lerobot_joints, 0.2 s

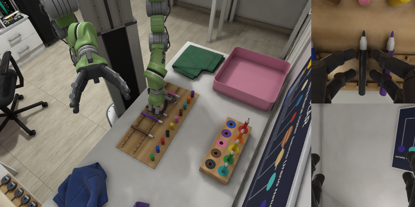R joints -9 -32 58 121 140 84 68, 535 -193 1184, 97 -11 -21, 9 99 -10, 126, tips 18 -74 147, 18 74 147, -18 74 147, -18 -74 147. L joints -28 -15 40 87 122 145 -87, 396 33 801, 0 0 -100, 55 -84 0, 21, tips 18 19 147, 18 -18 147, -18 -19 147, -18 18 146. Torso joints 689. Base. Camera 942 -183 1634, -57 21 -80, 43 90 -7
{"right_j1.pos": -8.6, "right_j2.pos": -31.6, "right_j3.pos": 58.2, "right_j4.pos": 121.4, "right_j5.pos": 140.3, "right_j6.pos": 84.3, "right_j7.pos": 67.9, "right_grip.pos": 100, "right_thumb_x.pos": 18.4, "right_thumb_y.pos": -73.9, "right_thumb_z.pos": 146.7, "right_index_x.pos": 18.4, "right_index_y.pos": 73.7, "right_index_z.pos": 146.7, "right_middle_x.pos": -18.4, "right_middle_y.pos": 73.7, "right_middle_z.pos": 146.7, "right_ring_x.pos": -18.4, "right_ring_y.pos": -73.7, "right_ring_z.pos": 146.7, "left_j1.pos": -27.6, "left_j2.pos": -15.4, "left_j3.pos": 39.9, "left_j4.pos": 86.9, "left_j5.pos": 121.9, "left_j6.pos": 145.3, "left_j7.pos": -87.3, "left_grip.pos": 16, "left_thumb_x.pos": 18.5, "left_thumb_y.pos": 18.6, "left_thumb_z.pos": 146.6, "left_index_x.pos": 18.4, "left_index_y.pos": -17.9, "left_index_z.pos": 146.7, "left_middle_x.pos": -18.4, "left_middle_y.pos": -18.6, "left_middle_z.pos": 146.6, "left_ring_x.pos": -18.4, "left_ring_y.pos": 18.3, "left_ring_z.pos": 146.4, "t1.pos": 689.1, "forward.pos": 0.0, "left.pos": 0.0, "turn_left.pos": 0.0}

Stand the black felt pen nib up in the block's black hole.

{"right_j1.pos": -8.6, "right_j2.pos": -31.6, "right_j3.pos": 58.2, "right_j4.pos": 121.5, "right_j5.pos": 140.3, "right_j6.pos": 84.3, "right_j7.pos": 67.9, "right_grip.pos": 100, "right_thumb_x.pos": 18.4, "right_thumb_y.pos": -73.8, "right_thumb_z.pos": 146.7, "right_index_x.pos": 18.4, "right_index_y.pos": 73.6, "right_index_z.pos": 146.7, "right_middle_x.pos": -18.4, "right_middle_y.pos": 73.6, "right_middle_z.pos": 146.7, "right_ring_x.pos": -18.4, "right_ring_y.pos": -73.6, "right_ring_z.pos": 146.7, "left_j1.pos": -27.6, "left_j2.pos": -14.6, "left_j3.pos": 37.1, "left_j4.pos": 87.4, "left_j5.pos": 124.4, "left_j6.pos": 142.2, "left_j7.pos": -84.9, "left_grip.pos": 16, "left_thumb_x.pos": 18.4, "left_thumb_y.pos": 17.1, "left_thumb_z.pos": 146.6, "left_index_x.pos": 18.4, "left_index_y.pos": -16.5, "left_index_z.pos": 146.8, "left_middle_x.pos": -18.4, "left_middle_y.pos": -17.1, "left_middle_z.pos": 146.6, "left_ring_x.pos": -18.4, "left_ring_y.pos": 17.4, "left_ring_z.pos": 146.4, "t1.pos": 689.1, "forward.pos": -0.1, "left.pos": -0.1, "turn_left.pos": 0.0}
